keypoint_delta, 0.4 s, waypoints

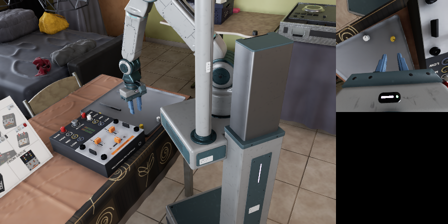R -191 752 1151, 0 100 0, -76 0 -65, 29. Base. Camera 842, -3 56 83, 100 6 0

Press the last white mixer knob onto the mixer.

R593530521498501502501501499 B500500500
